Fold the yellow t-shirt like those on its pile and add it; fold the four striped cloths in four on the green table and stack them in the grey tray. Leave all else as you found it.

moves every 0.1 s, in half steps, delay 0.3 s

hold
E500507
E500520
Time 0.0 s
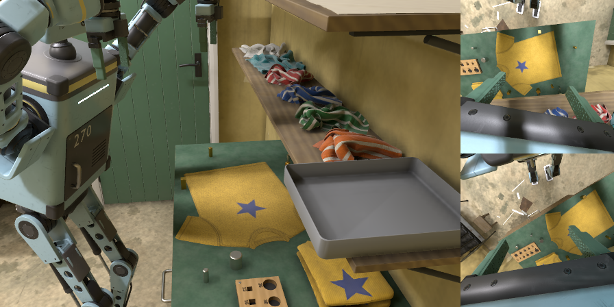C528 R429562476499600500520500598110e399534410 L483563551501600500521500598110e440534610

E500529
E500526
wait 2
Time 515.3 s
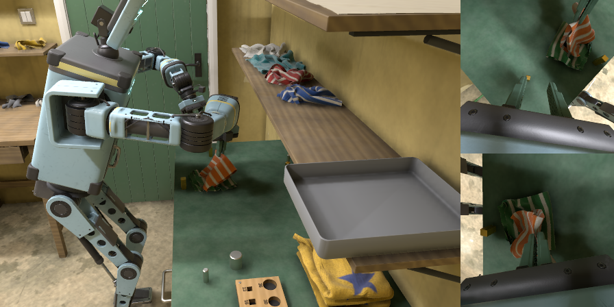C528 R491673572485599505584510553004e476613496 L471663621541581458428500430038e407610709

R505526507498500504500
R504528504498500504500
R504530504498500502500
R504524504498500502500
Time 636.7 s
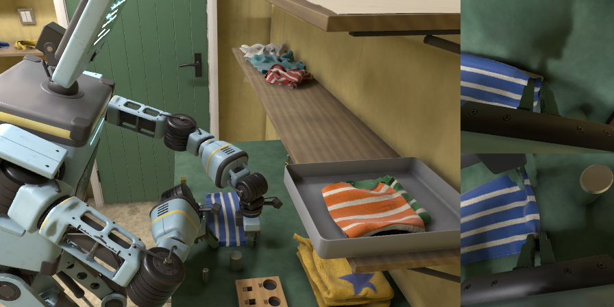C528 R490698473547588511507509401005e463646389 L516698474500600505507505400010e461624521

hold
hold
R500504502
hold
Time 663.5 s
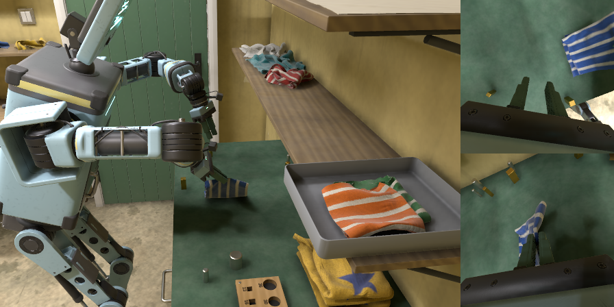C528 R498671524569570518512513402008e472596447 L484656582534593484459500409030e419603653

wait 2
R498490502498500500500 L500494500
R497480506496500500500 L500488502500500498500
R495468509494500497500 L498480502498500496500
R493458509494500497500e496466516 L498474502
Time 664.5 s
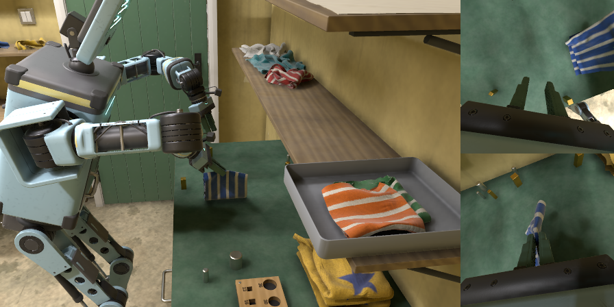C528 R496662526570570515513508401008e472592449 L483651583536592484459500409030e418601653

R495432491496500500500e485452486 L498458502496500496500
R497430488498502498500 L500456502498500496500
R498432482 L502456502498500496500
R498436478498500498500 L500458502496500496500
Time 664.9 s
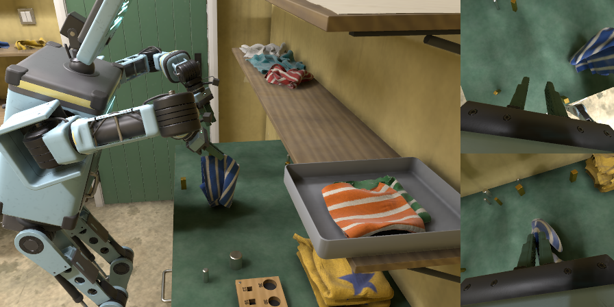C528 R495647526571569511512503401008e470581451 L483642583540590482460500409030e415599655

R498432478498500498500 L500454502499500494500
R499432476498502498500e477460471 L500456502499500494500
R499432476498502498500e475460469 L500456500497500494500
R499434476498500498500e476468467 L500458502
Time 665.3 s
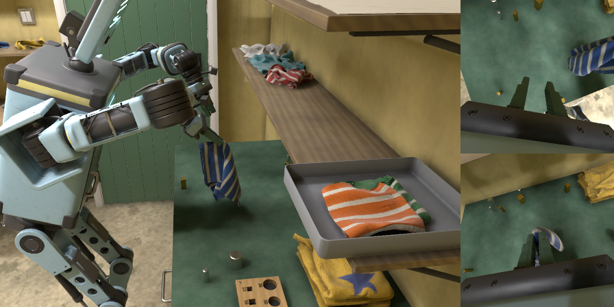C528 R494632522572568510512502401008e467572445 L483632584543588481460500409030e413595656

R501432476498500498500e473466469 L502454502498500496500
R501432476498502498500 L502456500499500494500
R502430478 L502454502499500494500
R502434480500500498500 L502456502498500496500
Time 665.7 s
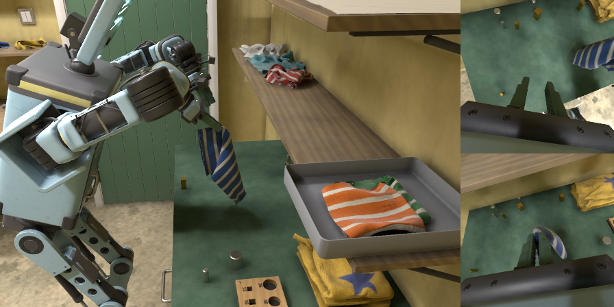C528 R494617517573567508511500401008e461564438 L483622584546586479460500409030e412593656

R502432482500500498500 L502454502496500496500
R502432482e474474479 L504456502e496480498
R502430482500500498500e472474479 L504454502498500496500
R500430482500500496500e478482481 L504456500498500496500
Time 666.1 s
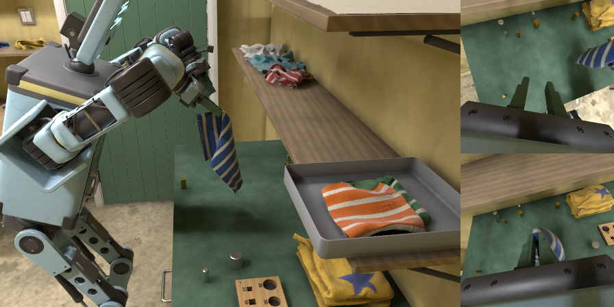C528 R494602512574567508511500401008e456558432 L483612585550584478459500409030e412590656

R502432480e492500483 L506456503498500496500
R504432480e493502487 L506452503498500496500
R504434480500500498500 L506456503498500496500
R502432482 L506456503498500496500
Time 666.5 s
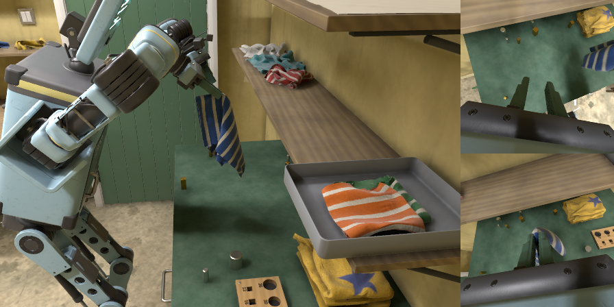C528 R494587508575565508511500401008e451553427 L484602585552582477460500409030e412586655

R500438486 L506458503498500496500
R501452488498502498500 L506468501498500498500
R503464490 L504476500498500498500
R501474494 L502484502
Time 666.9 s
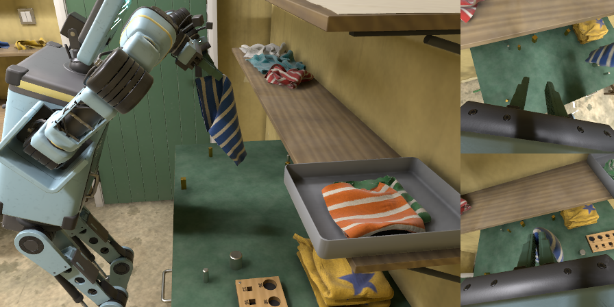C528 R494572504576565508511500401008e448552424 L485592586555580476459500409030e413583654

R500486496 L502492500
hold
L500500500
hold
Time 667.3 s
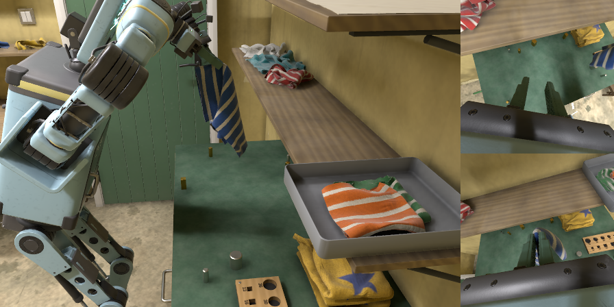C528 R494565502576564507510499401008e446550424 L486587586556579475459500409030e413582653

hold
hold
hold
B500497500
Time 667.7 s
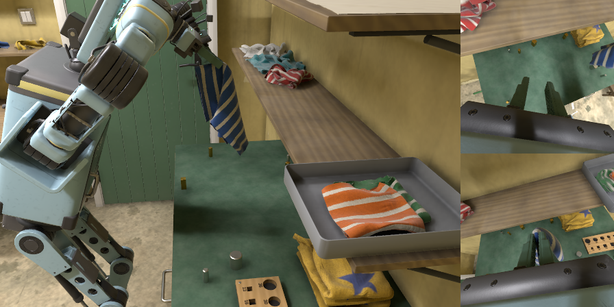C528 R494565502576564507510499401008e446550424 L486587586556579475459500409030e413581653

B501494500
B502490500
B502485500
B502481500
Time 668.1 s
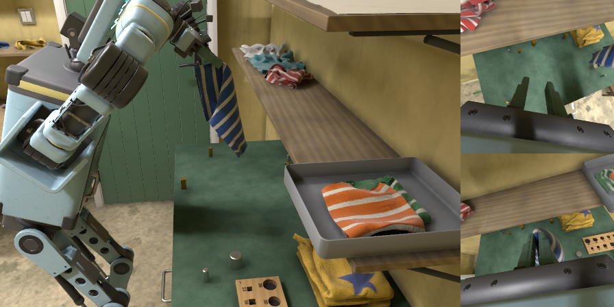C528 R494565502576564507510499401008e446550423 L486587586556579475459500409030e414581653

B503478500
B504476500
B504473500
B504470500
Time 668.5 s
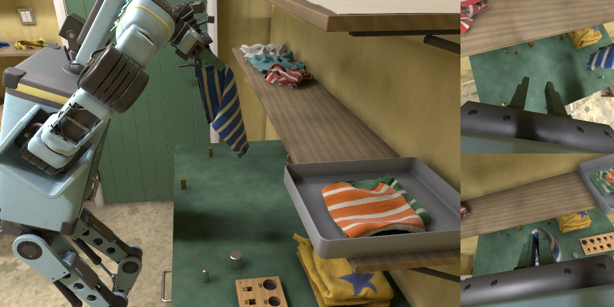C528 R496565494576564507510499401008e448550418 L487587579556579475459500409030e415581647

B505467500
B505465500
B505464500
B505463500
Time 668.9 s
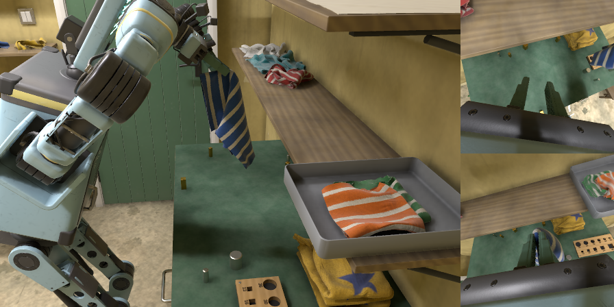C528 R500565483576564507510499401008e451550406 L491587567556579475459500409030e418581635

B505463500
B505463500
B505462500
B506462500
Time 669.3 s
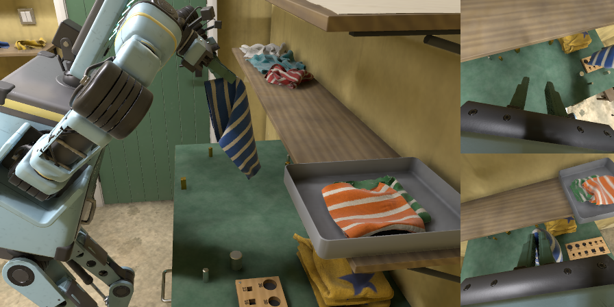C528 R504565467576564507510499401008e455550390 L495587551556579475459500409030e422581620

B506464500
B505466500
B504467500
B504469500
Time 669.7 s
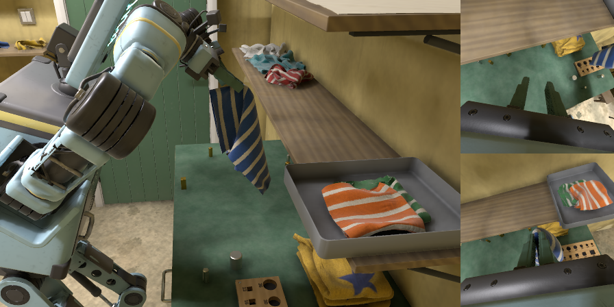C528 R508565450576564507510499401008e459550374 L499587534556579475459500409030e426581603

B504472500
B504475500
B503478500
B502481500
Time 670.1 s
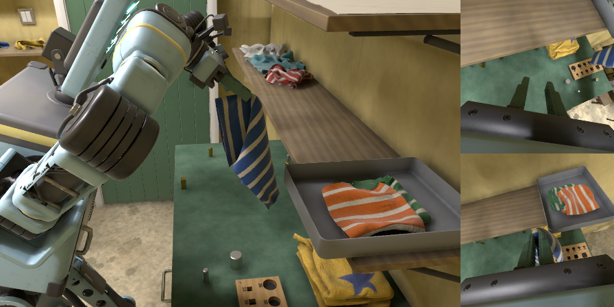C528 R511565436576564507510499401008e463550360 L502587520556579475459500409030e430581589

B502485500
B502489500
B501492500
hold
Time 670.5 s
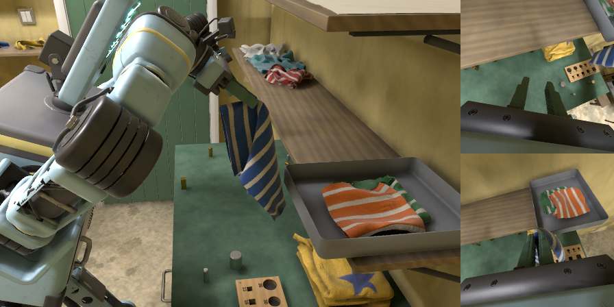C528 R514565427576564507510499401008e465550350 L505587511556579475459500409030e432581579

hold
hold
hold
hold
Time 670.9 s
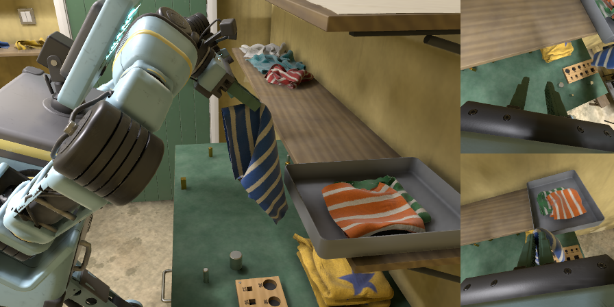C528 R514565424576564507510499401008e466550346 L506587508556579475459500409030e433581576

hold
hold
hold
hold
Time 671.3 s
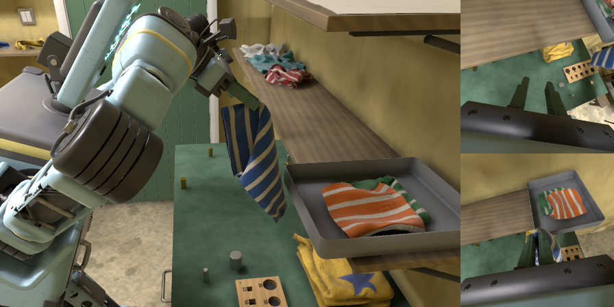C528 R514565425576564507510499401008e466550347 L505587509556579475459500409030e433581576

hold
hold
hold
hold
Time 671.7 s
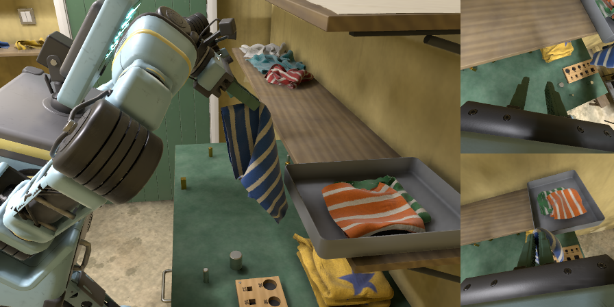C528 R514565425576564507510499401008e466550347 L505587509556579475459500409030e433581576

hold
hold
hold
hold
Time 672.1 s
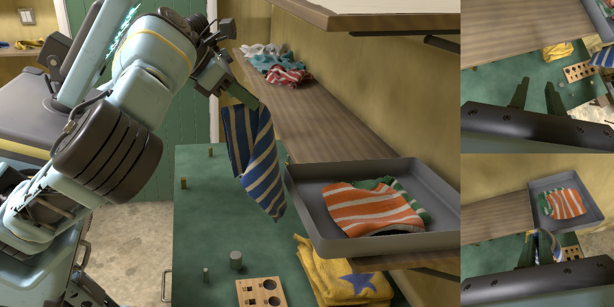C528 R514565425576564507510499401008e466550347 L505587509556579475459500409030e433581576

hold
hold
hold
hold
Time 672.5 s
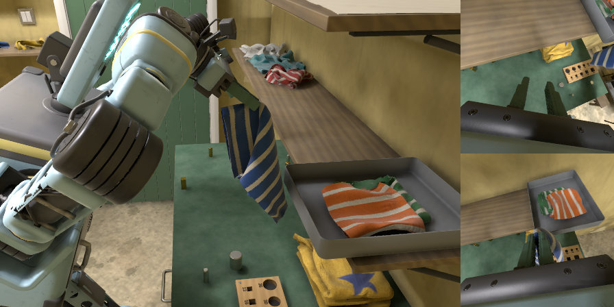C528 R514565425576564507510499401008e466550347 L505587509556579475459500409030e433581576

hold
hold
hold
hold
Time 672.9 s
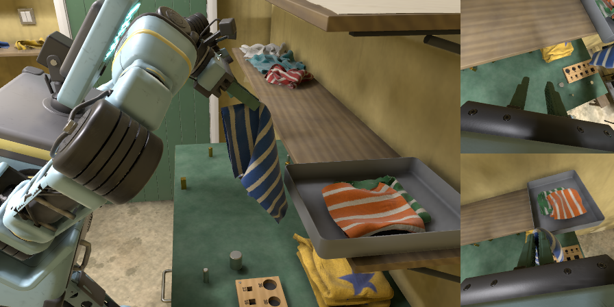C528 R514565425576564507510499401008e466550347 L505587509556579475459500409030e433581576

hold
B500501500
B499504500
B498509500
B496514500
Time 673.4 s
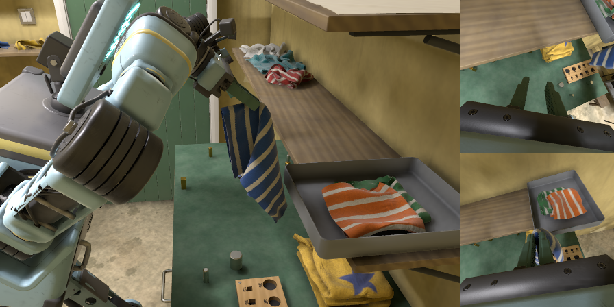C528 R514565425576564507510499401008e466550347 L505587509556579475459500409030e433581576

B495519500
B494523500
B494527500
B493530500
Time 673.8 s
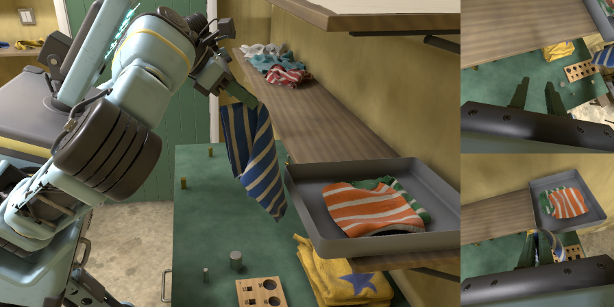C528 R513565428576564507510500401008e465550350 L504587512556579475459500409030e432581579

B492533500
B491535500
B491536500
B491536500
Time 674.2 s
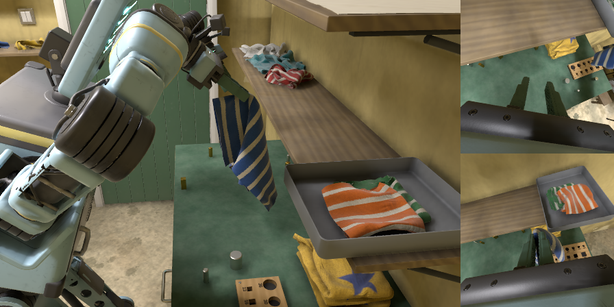C528 R509565439576564507510499401008e461550361 L500587523556579475459500409030e428581590

B491536500
B491535500
B492534500
B492532500
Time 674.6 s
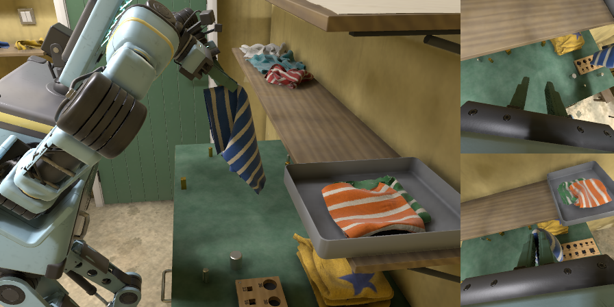C528 R503565454576564507510499401008e455550376 L494587538556579475459500409030e422581605

B493529500
B494525500
B495521500
B496517500
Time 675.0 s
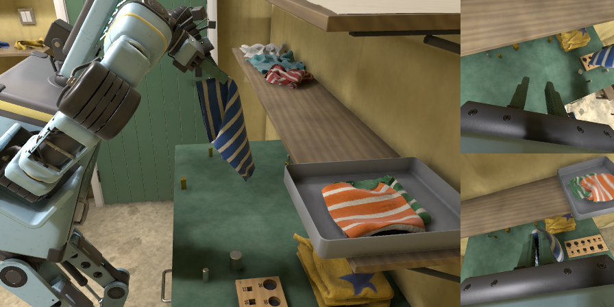C528 R498565469576564507510499401008e450550391 L489587553556579475459500409030e417581620

B497512500
B498507500
hold
hold
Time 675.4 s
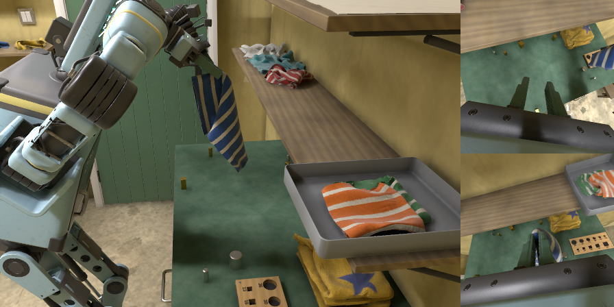C528 R494565479576564507510499401008e446550400 L486587563556579475459500409030e413581629

hold
hold
hold
hold
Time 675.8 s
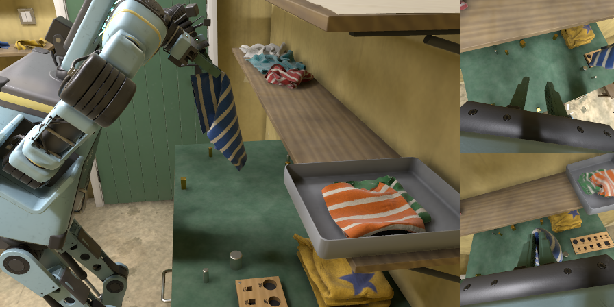C528 R494565480576564507510499401008e445550402 L485587564556579475459500409030e413581631

hold
hold
R498506502 L496502500
R495514506 L492504499500502500500
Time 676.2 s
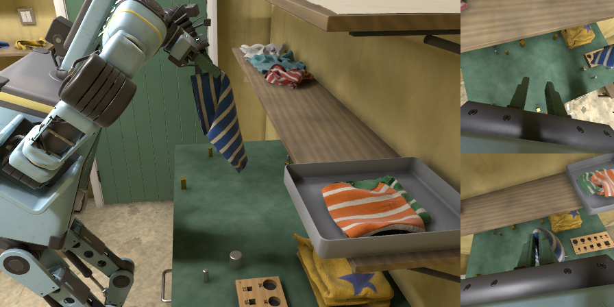C528 R494565480576564507510499401008e445550402 L485587564556579475459500409030e413581631

R493524509500500502500 L486506498500502502500
R489530513500500504500 L482508498502502502500
R486538515500500504500 L478512500502504502500
R486544517500498504500 L476516499502504504500
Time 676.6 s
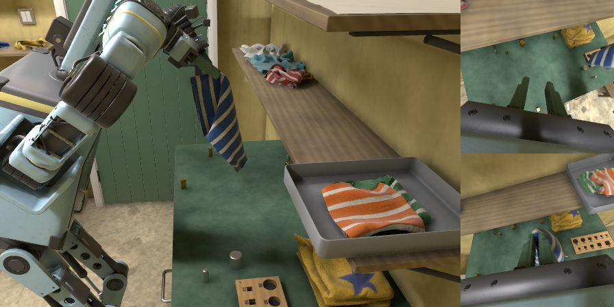C528 R493566480576564507510499400008e446550402 L484588564556579475459500409030e412582631

R486548519500498504500 L476520497502504504500
R484548518500500504500 L476520495502504502500
R484548518500500504500 L478522498502504502500
R484546516502500504500e509504513 L480524498502506504500
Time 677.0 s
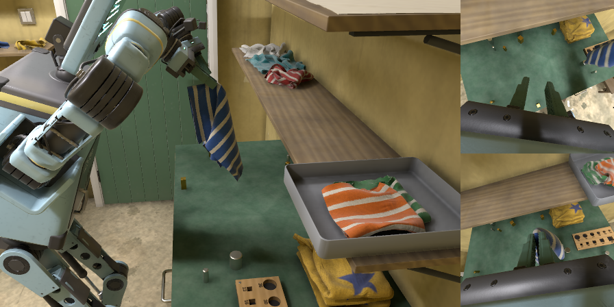C528 R491574484575566507510499401008e448552404 L480590564554580474457500410030e410583633

R486548517502500504500 L482524498502506504500
R486548517500500504500 L484526498502504504500
R486548517499498506500 L486528498502504504500
R486548517499498508500 L490530499500504502500
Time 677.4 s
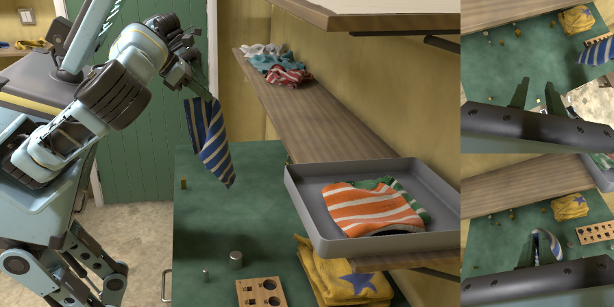C528 R487585488573568507510500401008e451553407 L475595563551582474454500411030e408585634

R486550517499500508500 L490532497502504502500
R486550517499500508500 L488534499502504502500
R486548517499500508500e512508521 L490536499502504502500
R486548517499500508500 L492540497502504502500
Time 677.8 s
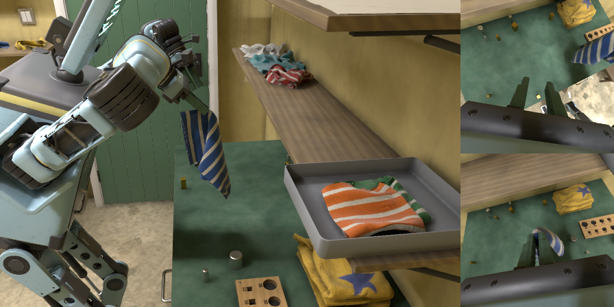C528 R484595491570571508511500401008e454556410 L472601563548583473451500413030e406587636

R484548514499500508500 L490542497502504504500e491510505
R486548515499500508500 L492544497502504504500e489506505
R486550515499500508500 L494546497502504502500
R488550515499500508500 L494546497502504502500
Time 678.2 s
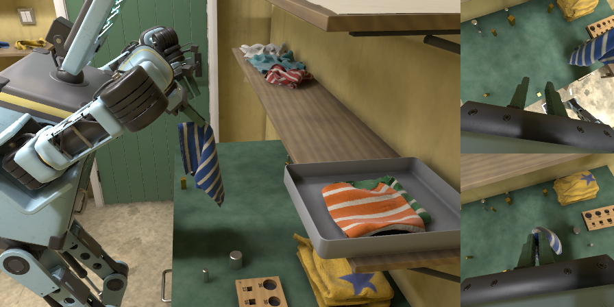C528 R481606495566575507511500401008e457558415 L470609562546585473448500414030e404591637

R490542513499500506500 L496542498
R491534511499500506500 L498534498500502502500
R493526507 L498526498
R495518506500500502500 L498520498
